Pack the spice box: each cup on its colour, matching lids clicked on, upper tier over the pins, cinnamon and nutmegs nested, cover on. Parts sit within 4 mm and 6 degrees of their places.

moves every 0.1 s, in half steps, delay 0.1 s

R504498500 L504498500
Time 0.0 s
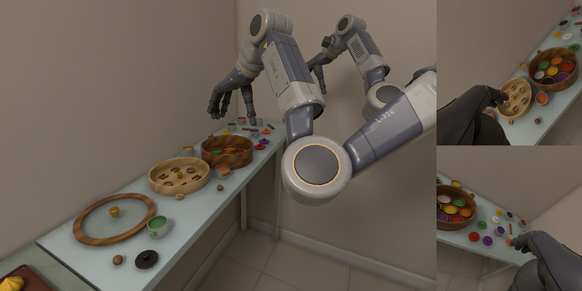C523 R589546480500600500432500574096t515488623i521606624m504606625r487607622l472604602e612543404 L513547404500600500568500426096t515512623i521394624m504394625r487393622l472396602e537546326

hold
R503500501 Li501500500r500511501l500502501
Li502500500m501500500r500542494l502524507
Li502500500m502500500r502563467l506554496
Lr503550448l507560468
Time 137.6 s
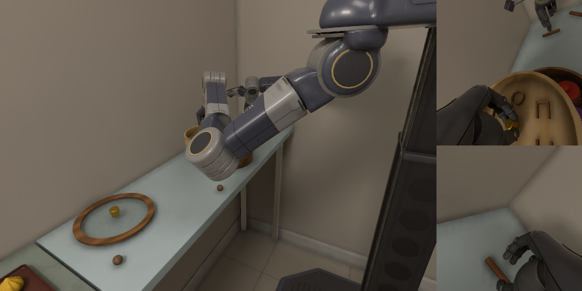C523 R541600556500600500510500599033t515523624i524571625m506570625r490540566l479539559e617546521 L498580466500600500529500404009t515467624i524445625m506441625r490457556l478458551e499555365

L558512547502484499500
R500498496 L538520529
L518514511
hold
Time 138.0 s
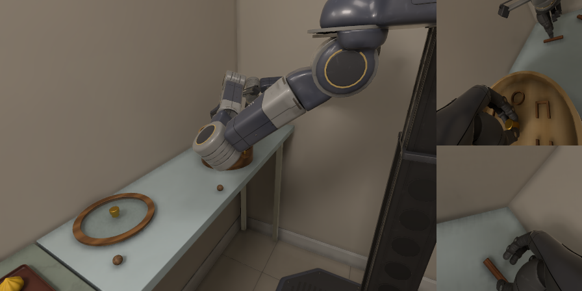C523 R541600556500600500510500600033t515523624i524571625m506570625r490540566l479539559e617546520 L509583476500600500538500407009t515467624i524445625m506441625r490457556l478458551e501556378

hold
hold
L502500496500506507500e495492499
L502502496499510510500
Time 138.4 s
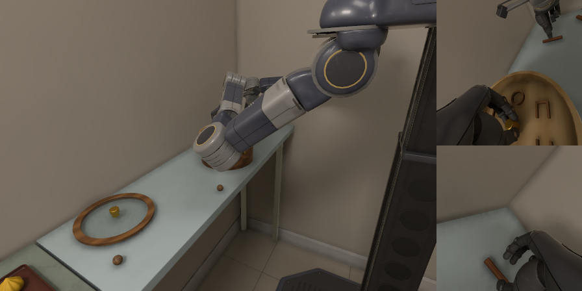C523 R541600556500600500510500600033t515523624i524571625m506570625r490540566l479539559e617546520 L509583476500600500537501407009t515467624i524445625m506441625r490457556l478458551e501557378

L502504496500508507500
L502508496
L502512496
L501514497
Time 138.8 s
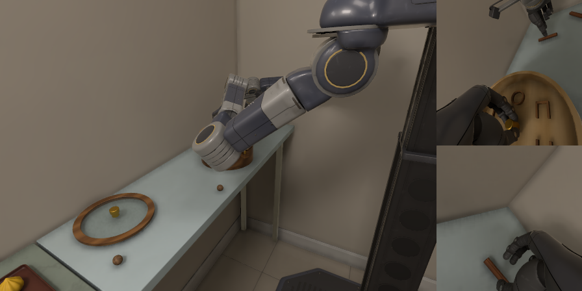C523 R541600556500600500510500600033t515523624i524571625m506570625r490540566l479539559e617546520 L509585475495600500533502406009t515467624i524445625m506441625r490457556l478458551e501556377

L501514497
L501514497
L501514497
L501512497
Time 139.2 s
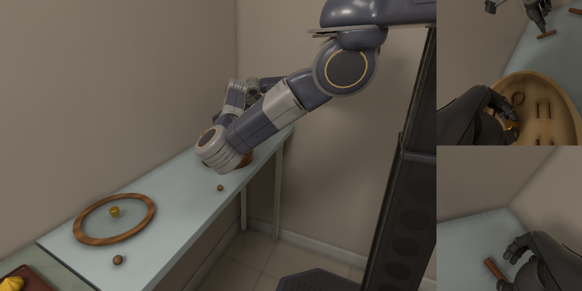C523 R541600556500600500510500600033t515523624i524571625m506570625r490540566l479539559e617546520 L509589475495600500533502406009t515467624i524445625m506441625r490457556l478458551e502558376

Lt501482494
hold
L501500497
hold
R501500497t500503500i500497500m500497500 Lt500487496i498506498m500508497
R501514497t500504500i500496500m500496500 Lt500495499i499502499m500503499
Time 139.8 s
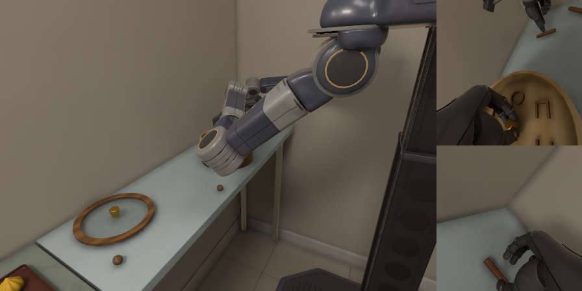C523 R541600556500600500510500600032t515523624i524571625m506570625r490540566l479539559e617546520 L509590475495600500533502406009t515467624i524445625m506441625r490457556l478458551e502559376

R501528497i500496500m500496500 Lt500501500i500499500m500499500
R499532498t500503500i500496500m500496500e491508496 Lt500502500i500498500m500498500
R501530497t500503500i500496500m500496500 L501498497t500503500i500497500m500497500
R501520497t500503500i500496500m500496500 Lt500504500i500496500m500496500
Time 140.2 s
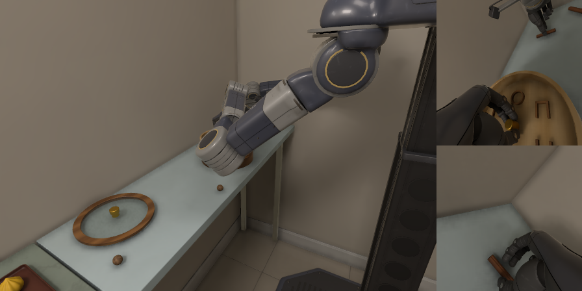C523 R541606556500600500510500600023t515527624i524565625m506565625r490540566l479539559e617548519 L509590476495600500533502406013t515469624i524442625m506439625r490457556l478458551e502559376

R501510497500502500500t500503500i500496500m500496500 L501494497t500511500i501485500m500488500r500500503l501502502
R501502497t500503500i500496500m500496500 L502478496t500511500i500484500m500488500r500501504l501503503
Rt500504500i500495500m500496500 L500460493r500502507l500501504
Rt500504500i500495500m500496500 L497458474r500501504l500501503e484482488
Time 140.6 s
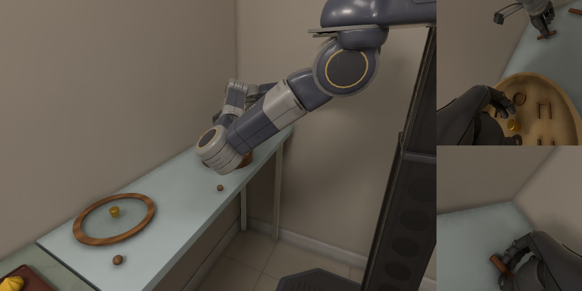C523 R541608556500600500511500599015t515530624i524561625m506560625r490540566l479539559e616549519 L509587475495600500533502406037t515480625i524427625m506427625r490458559l479461554e502558376

Rt500504500i500495500m500496500 L493466448r500499503
Rt500505500i500495500m500496500 L488478419502500496500r500500502l501500502
Rt499500500i500499500m500498500 L484490401508502493500r500500502l501500502
Rt500505499i499498499m500499499 L481498393509502492500e536536384
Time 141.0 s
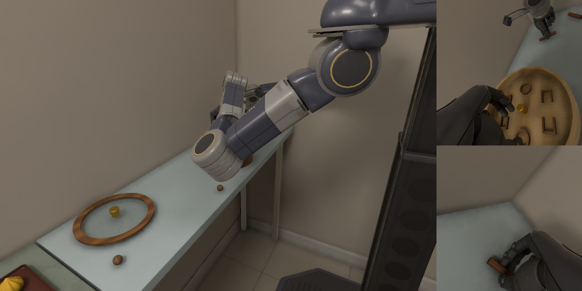C523 R541608557500600500511500599010t515532625i524557626m506556626r490540566l479539559e616549519 L507581463497600502533503406041t515482624i524425625m506425625r490459564l479461557e500558368

Rt501509497i499496498m500497498r500500497l500501498 L483502392508502490500r500501501l500500502e550534383
Rt501513496i499494497m500495497l501500497 L484508393510502489500r500501501e566532387
Ri499494498r500500497l501501497 L485512395510502489500m501499500
Ri499494498r500500497l501501497 L483520396508502490500r500500501
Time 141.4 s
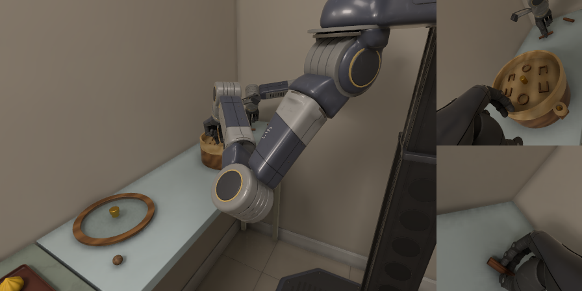C523 R541608556500600500511500599008t515533624i524556625m506556625r490540563l479539557e616549519 L503582440503599510532509406042t515482624i524425625m506425625r490460565l478461559e512566342

R501498497m500494498r500500497 L484530401508502490500
R499480491r500500497l500500498 L487548410508502490500e604514432
R496456481502496499500r500500497l500500498 L490560423508502490500
R493440460502486499500 L493560448
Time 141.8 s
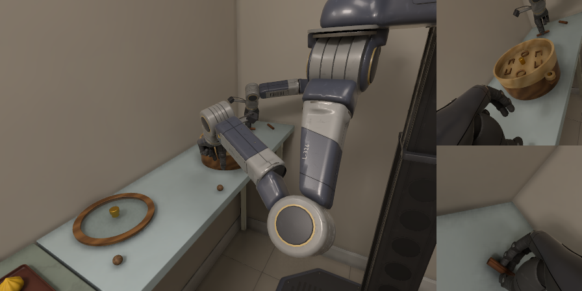C523 R541605555500600500510500599008t515533624i524556625m507556625r491540560l479540554e616549519 L501590420510598517531513406042t515482624i524425625m507424625r490460566l478461559e534571324

R488438440500478500500t502512497m499494497r500501498l500501498e511480510 L497550474502500499500
R487450434501470502500e512482509 L499530491
R488462435501466502500e515488505
R487468438500464500500r499501499l500501499e514490504
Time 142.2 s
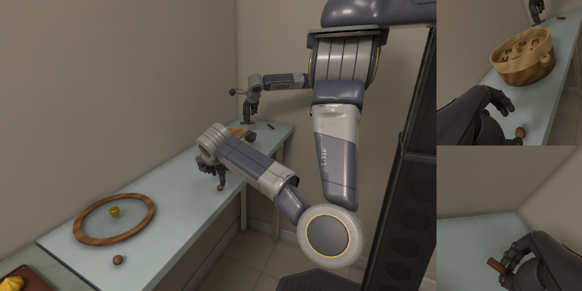C523 R538595545500600501495499600008t515533624i524556625m506556625r491541558l479541552e619545521 L500598415512597519531515406042t515482624i524425625m507424625r490460566l478461559e545572321

R487472438500464500500e509490504
R488476435501464502500e509492504 L501500497
R488476435501466502500r500501499e506492503
R488478435501466502500e502490503
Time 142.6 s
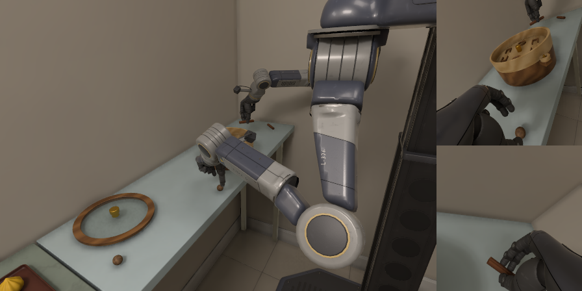C523 R535588529498600502465498594008t515533625i524556625m506556625r490542557l478542551e621543522 L500599415512598519531514406042t515482624i524425625m507424625r490460566l478461559e545572321

R488480435501464502500
R488482435501464502500
R486482436501464502500
R487482434501464502500e489488504
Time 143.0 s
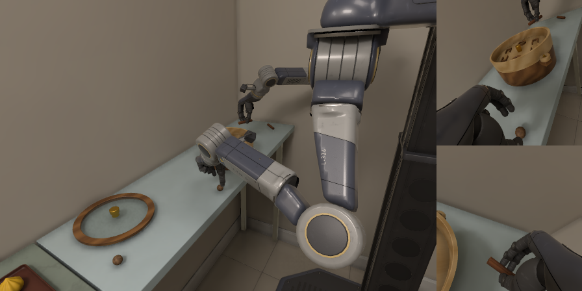C523 R532584515497600502442497581008t515533625i524556625m506556625r490542556l478542551e622541522 L500599415512598519531514406042t515482624i524425625m507424625r490460566l478461559e545572321

R487484434501464502500e487486505
R487486434501464502500e486490504
R487486434501466502500e481492504
R487488434501466502500
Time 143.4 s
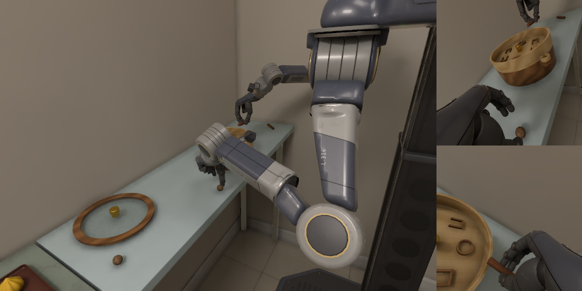C523 R528581501495600502422495563008t515533625i524556625m506556625r490542556l478542551e620539523 L500599415512598519531514406042t515482624i524425625m507424625r490460566l478461559e545572321

R487490434501464502500
R486494432501464502500
R486500432501464502500e472494500
R485512427500466500500e464498498
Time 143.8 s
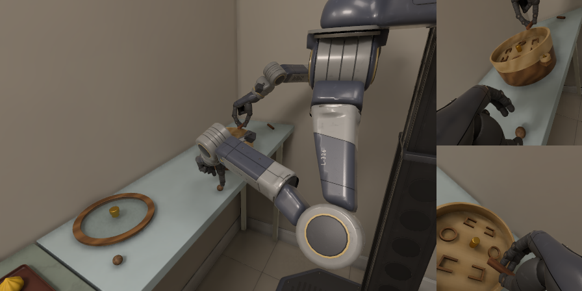C523 R525579488494600502410494543008t515533625i524556625m506556625r490542556l478542551e615538524 L500599415512598519531514406042t515482624i524425625m507424625r490460566l478461559e545572321

R485522427500470500500e461510493
R489534446501482502500e471520489
R496540470501492502500
R502526487
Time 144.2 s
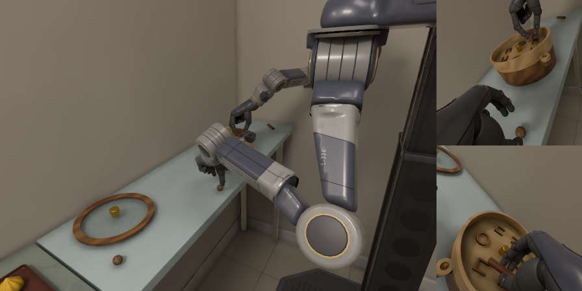C523 R522584474494600502403493523008t515533625i524556625m506556625r490542556l478542551e607540523 L499599415512598519531514406042t515482624i524425625m507424625r490460566l478461559e545572321

R502508496
hold
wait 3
R501500502
L503500501
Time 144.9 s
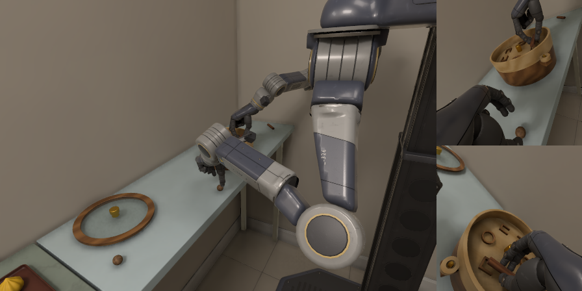C523 R522588473493600502403493522008t515533625i524556625m506556625r490542556l478542551e607542522 L500599415512598519531514406042t515482624i524425625m507424625r490460566l478461559e545572321

hold
R503498501
hold
L502498499
R502500499500496500500
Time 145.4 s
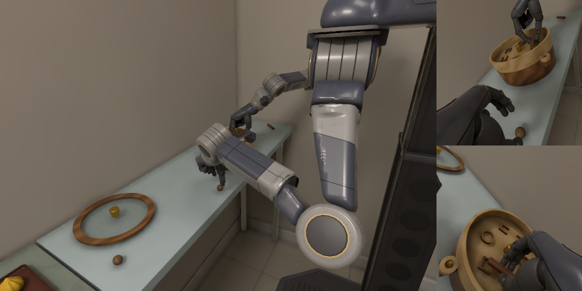C523 R522588473493600502403493522008t515533625i524556625m506556625r490542556l478542551e608542522 L500599415512598519531514406042t515482624i524425625m507424625r490460566l478461559e545572321

R502502499500492500500
R500504500500492500500
R500506500
R502508499
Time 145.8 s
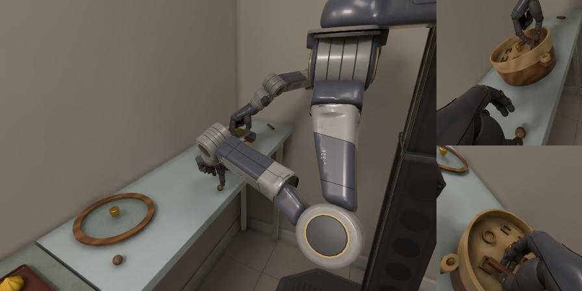C523 R521588473493600501402493518008t515533625i524556625m506556625r490542556l478542551e608541522 L500599415512598519531514406042t515482624i524425625m507424625r490460566l478461559e545572321

R503508498
R502508499
R502508499
hold
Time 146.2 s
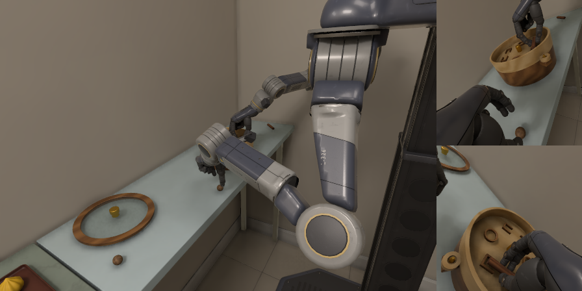C523 R521590473493600501402493517008t515533625i524556625m506556625r490542556l478542551e609542522 L500599415512598519531514406042t515482624i524425625m507424625r490460566l478461559e545572321

hold
hold
Rt501506498i499497499m500497498 L502514499t500495500i500504501m500505500
Rt499500500i500499500m500499500 L502528499
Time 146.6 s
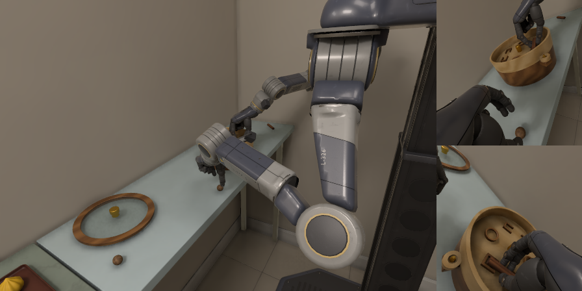C523 R521591473493600501402493517008t515533625i524556625m506556625r490542556l478542551e609543522 L500599415512598519531514406042t515482624i524425625m507425625r490460566l478461559e545572321

R502498499t500499500i500502500m500502500 L502534499t500495500i500504500m500505500
Rt500498500i500503500m500503500 L502532499t500496500i500506500m500505500
R502498499t500497500i500504500m500504500 L502522499500500500500t500496500i500506500m500505500e499498498
R502494499t500493500i500509500m500509500r500499502l500499501 L502510499t500496500i500505500m500505500e490492492
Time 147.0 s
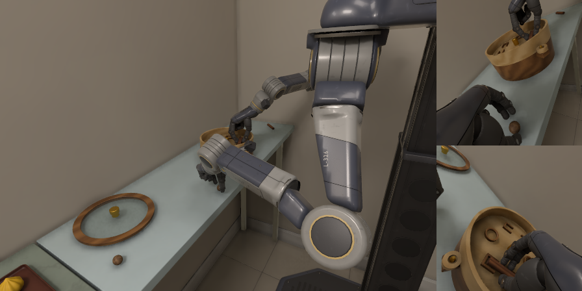C523 R521591473493600501402493517013t515531625i524559625m506558625r490542556l478542551e609543522 L500606415512598519531514406029t515475625i524431626m507432625r490460566l478461559e547573321

R503478501i500509500m500509500r500497503l501497503 L502504499t500495500i500506500m500505500e492492493
R504462507t500497500m500507500r500499506l500498505 Lt500495500i500506500m500505500
R509456532500498500500r500499504l500499503 Lt500495500i500506500m500505500
R516458560502496499500r500500503l500500502e549452520 Lt500498500m500505500
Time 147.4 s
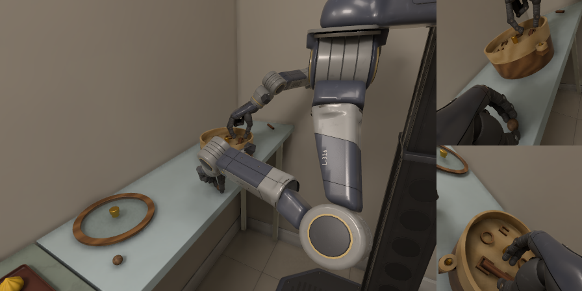C523 R522586474493600501402493517028t515525625i524568625m506567625r490540560l479539554e609540523 L500607415512598519531514406018t515471625i524438626m507437625r490460566l478461559e546572320

R521468580501492497500r500500502l501500502e568446518 Lm500501499
R524480593499488498500r500500502e579448509 Lt501493498i499504499m499502499r500500499
R523490600499486498500r500500502l500500502e578452503 Lt501490497i499504498m499502498r500500497l501500497
R523494600501484497500r500500502l500500502
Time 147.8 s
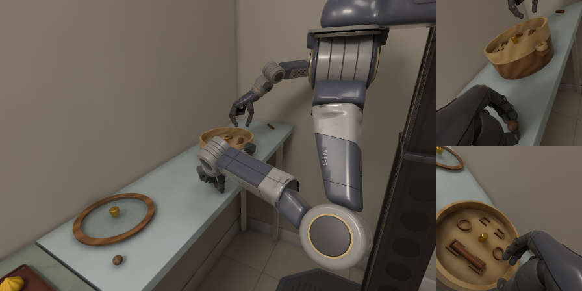C523 R526579493495600501401495510028t515525625i524568625m506569625r490540564l479539557e623530526 L500607415512598519531514406015t515470625i524440626m506439625r490459566l478461559e546572320

R525496599501484497500r500500502 Lt501491498i499506498m500504499r500500497
R525498599501484497500l501500502 Lr500500497l501499498
R524502597501484497500 Ll500499498
R524502597501484497500 L502494499r500500497l500500498
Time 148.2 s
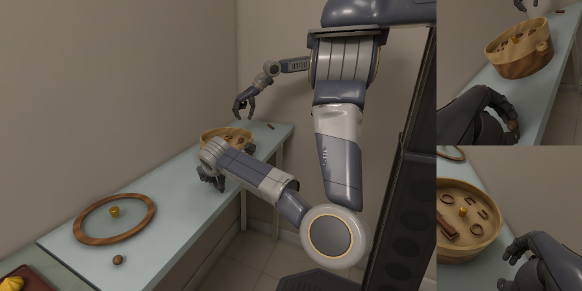C523 R531579515497600500400497499028t515525625i524568625m506569625r490540566l479539559e635523525 L500607415512598519531514406015t515470625i524440626m506440625r490460562l479460555e546572320

R524502597501484497500 L502474503i499505499l500500498e479488492
R524504597501484497500 L503450510
R523506595501484497500e485514502 L505430529r500499498l500499499
R523510591501486497500e477510504 L509418551e440506540
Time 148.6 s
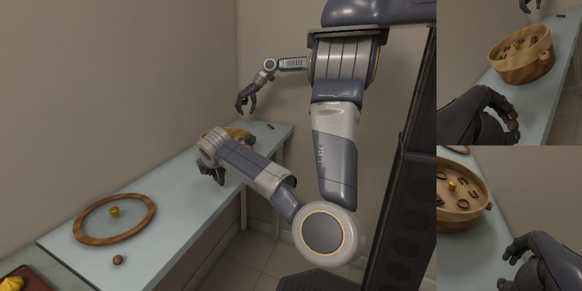C523 R536580536499600500401499487028t515525625i524568625m506569625r490540566l479539560e638526524 L500600417512598519532514406015t515470625i524440626m506440625r490460559l479460553e543570319

R519516572501492497500e479512503 L514424571e426508555
R511520547e485512502 L516438583r500499499l500499499
R506514522 L516450590
L516458595
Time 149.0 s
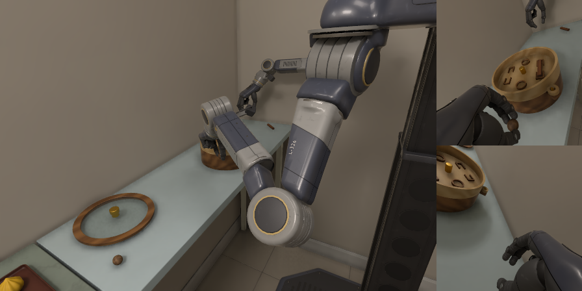C523 R540583550500600499402500482028t515525625i524568625m506569625r490540566l479539560e634529524 L502584433512598518531514406015t515470625i524440626m506440625r490458558l478459552e527571329

L519466600
L520472602e430468590
L521476604e439466594
R502498499500498500500 L519482605e452468597
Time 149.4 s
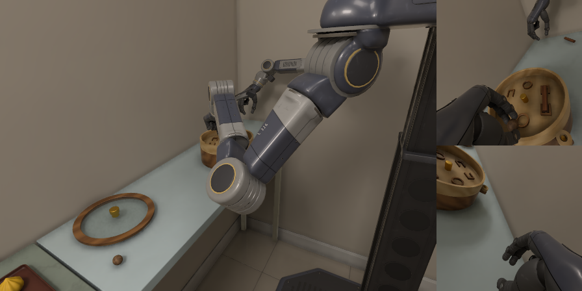C523 R540584551500600500402500482028t515525625i524568625m506569625r490540566l479539560e634529524 L506577455512598518531513406015t515470625i524440626m506440625r490458557l478459552e509565348

L519490605e467470598
L518500603e479472595
L517518597e494482585
L514538584e506492570
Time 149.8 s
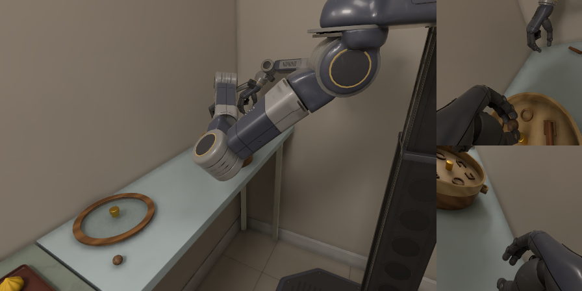C523 R540584551500600500402500482028t515525625i524568625m506569625r490540566l479539560e634529524 L510576479512598518531513406015t515470625i524440626m506440625r490458557l478459552e501558369

L508550553
L504550523
L502534503
hold
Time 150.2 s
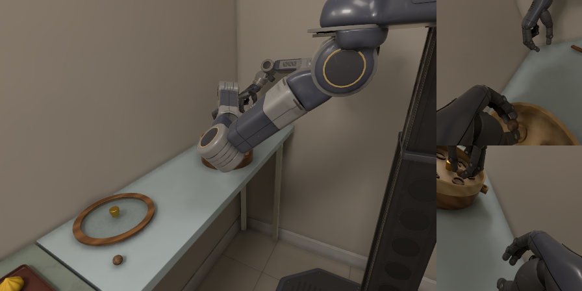C523 R540584551500600500402500482028t515525625i524568625m506569625r490540566l479539560e634529524 L512585490512598518531513406015t515470625i524440626m506440625r490458557l478459552e503558379

hold
hold
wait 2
R500498496 L500500496
R500498493
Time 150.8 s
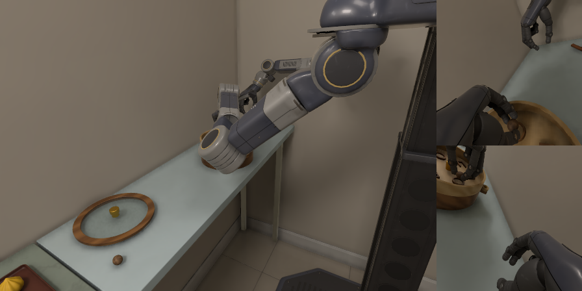C523 R540584551500600500402500482028t515525625i524568625m506569625r490540566l479539560e634529524 L511586489512598519531514406015t515470625i524440626m506440625r490458557l478459552e504559379

L500498496
R501498497
hold
hold
L501504497
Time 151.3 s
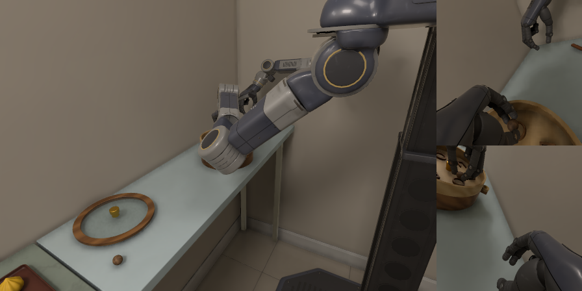C523 R540584550500600500402500482028t515525625i524568625m506569625r490540566l479539560e634529524 L511586489512598519531514406015t515470625i524440626m506440625r490458557l478459552e504559379

L501508497
L501510497
L501510497
L501508497
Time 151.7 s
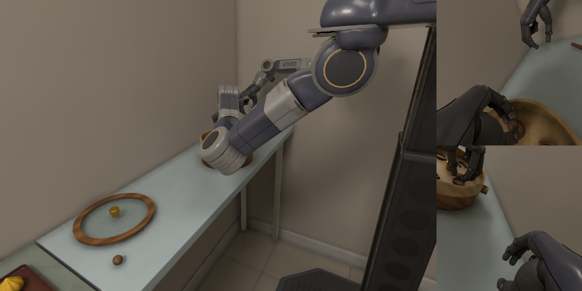C523 R540584550500600500402500481028t515525625i524568625m506569625r490540566l479539560e634529524 L511588489512598519531514406015t515470625i524440626m506440625r490458557l478459552e504560379

L501506497
hold
hold
Ri500501500
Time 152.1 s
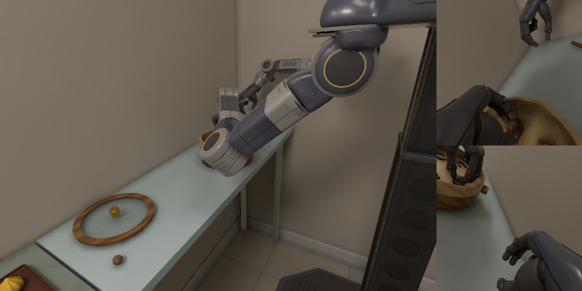C523 R540584550500600500402500481028t515525625i524568625m506569625r490540566l479539560e634529524 L511589489512598519531514406015t515470625i524440626m506440625r490458557l478459552e505561378

Rt515507500i500510501m500505502r500500501
Rt540525492i502536497m500526504r499500517l500499504
Rt550544476i503561482m499557496r496527548l496507528
Rt534556461i502557474m498568481r492579545l488540543
Rt498558456i500536476m498553475r493597514l479576523
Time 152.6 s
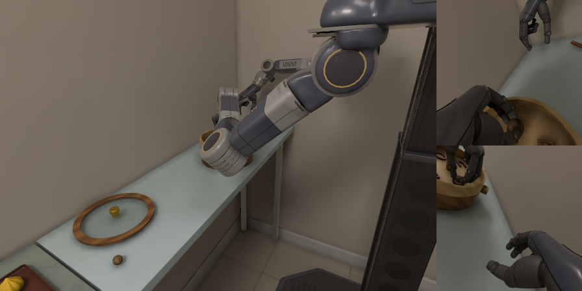C523 R540584550500600500402500482039t555547617i526606622m506598630r489541590l481539569e634529524 L511589489512598518531514406015t515470625i524440626m506440625r490458557l478459552e505561378

Rt489537471i500514487m499522486r496574483l484573496 Lt500491498i499506498m500503499
Rt492515488i500505495m499509492r500524488l491537487
Rt497501500i501497503m500495504r501503497l499508494
Rt497492511i502489511m500450520r502472516l501493506
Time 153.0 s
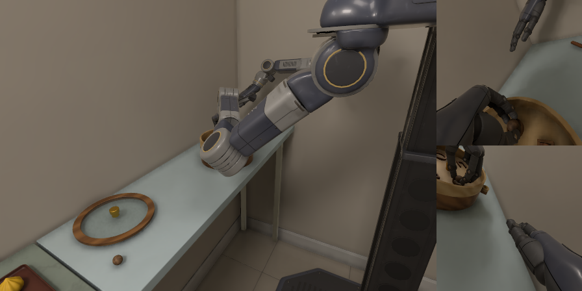C523 R540584550500600500402500481027t559602575i527642599m504648607r482639603l458616591e634529524 L511589489512598518531514406015t514470625i524440626m506440626r490458557l478459552e505561378

Rt489485516i502476519m501402499r505422507l508461514
Rt479480516i502479515m501406456r507405467l517427493
Rt479485509i500480511m500447442r505435441l517433461
Rt485493502i500490505r502479453l519468451
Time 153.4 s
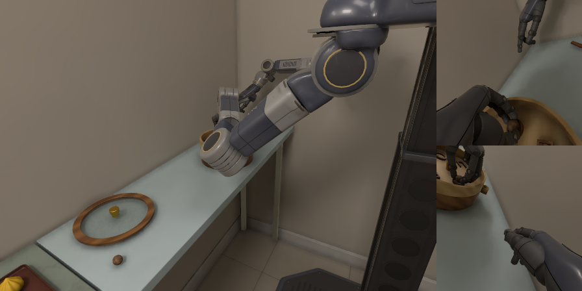C523 R540584550500600500402500481000t547588592i529621616m505552605r488558610l459569604e634529524 L511589489512598518531514406014t514470625i524440626m506440626r490458557l478459552e505561378

Rt494496501i500494503l505495471
Rt499497501i500498501m500500494r500500496l500500492
R505498497500502500500m500501495r500501495l500501497 Lt501493499i499504499m500502499
R523502496500506500500t500498500r500501496 L501498497t500498500i500501500m500501500
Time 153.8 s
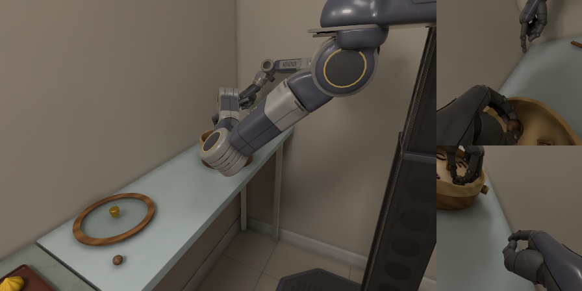C523 R540584550500600500402500482000t533580594i529610621m506539567r490537563l478537557e634529524 L511589489512598518531514406014t514470625i524440626m506440626r490458557l478459552e505561378

R544508495500512500500 Lt500501500i500499500m500499500
R553512495500522500500 L501498497t500502500i500498500m500498500
R553512495500530500500 Lt500504500i500497500m500497500
R551512496500534500500e556494477 L501498497t500505500i500496500m500496500
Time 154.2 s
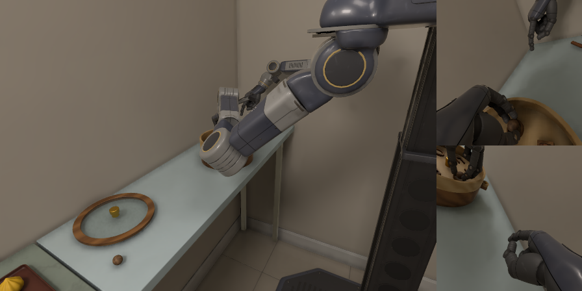C523 R547586550500600500400500491000t533578594i529610622m506540564r490538559l478538555e642530521 L511589489512598518531514406018t514471625i524439626m506438626r490458557l478459552e505561378

R548512495500536500500e551488477 Lt501511499i500488499m500489499r500501504l500500502
R546512496502536499500e550488475 Lt501509499i500488499m500489499l501502505
R548512495502534499500e545494474 L501494497t501505500l500501504
R548512495500534500500e542494473 L500476496r500500502l500500503
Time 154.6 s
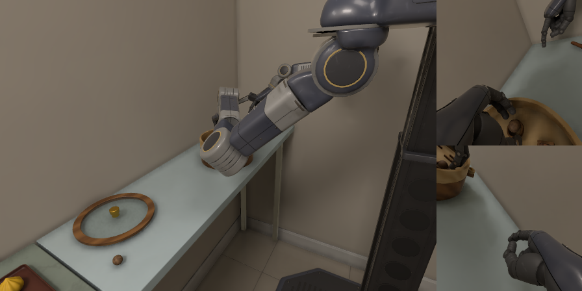C523 R558589550500600500402500518000t533578594i529610622m506540564r490538559l478538555e654528516 L511589489512598519531514406037t515480624i524428625m506428625r490459560l478459554e505561378

R548514495500534500500e539490475 L496456489r500500502l500500502
R549514497500534500500e536492474 L482456462
R548512495500536500500e534500471 L468464433500498500500r500500502l500500501
R547512493500536500500e531504470 L458476411498496501500r500500502l500500501
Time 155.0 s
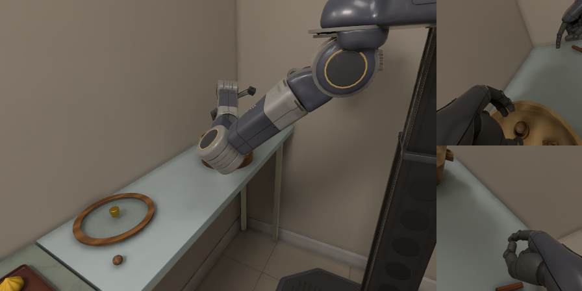C523 R569592549500600500409500542000t533578594i529610622m506540564r490538559l478538555e663527510 L510582486512598518531514406042t515482625i524424625m506425625r490459563l478460558e502559376

R547516493500534500500e529510469 L454490402497496499500r500500502
R549518497500534500500e526520466 L452500398496494500500
R549520497500534500500e524524465 L453504400494492501500r500501501l501501501
R545526497500524500500e520518470 L453506400494492501500e520510423
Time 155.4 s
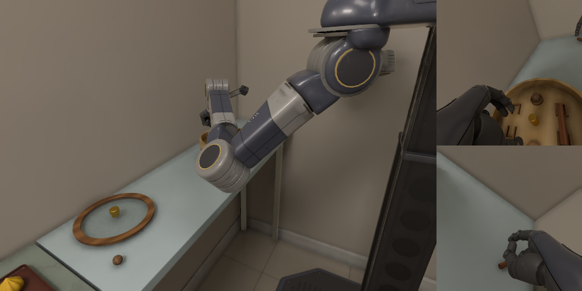C523 R579596549500600500424500565000t533578594i529610622m506540564r490538559l478538555e670529502 L499579466511598518535513407042t515482625i524424625m506425625r490459565l478460558e504561359

R535528496500514500500e514490487 L451508401495492503500e525508423
R521518497e505478501 L451510401495492503500e532508428
L451512401494492501500e536506435
L453512400494492501500e538504438
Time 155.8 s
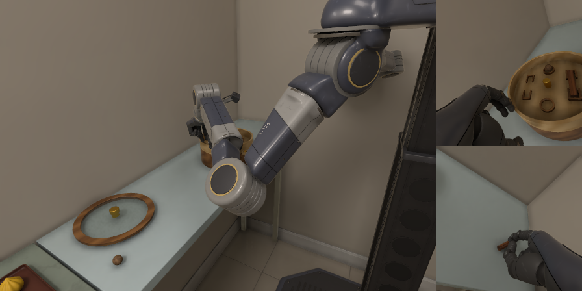C523 R586601548500600500433500574000t533578594i529610622m506540564r490538559l478538555e674529498 L490581447508599515540511409042t515482625i524424625m506425625r490460566l479461559e510564342

L453510400494492501500e538502443
L453510400494492501500e537500448
L451510401494490501500e536498454
L451510401494490501500e533496458
